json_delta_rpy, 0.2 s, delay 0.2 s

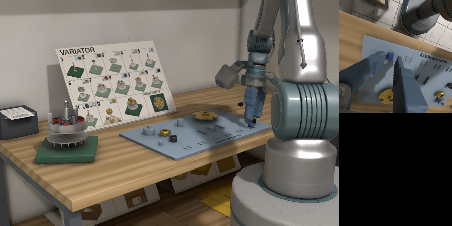R 405 -318 54, 0 12 -99, 1 99 12, 25. Base. Camera -404 795 460, 71 -65 -28, -68 -74 1

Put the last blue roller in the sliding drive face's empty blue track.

{"arm": {"position": {"x": 0.3, "y": -0.6, "z": -8.3}}}
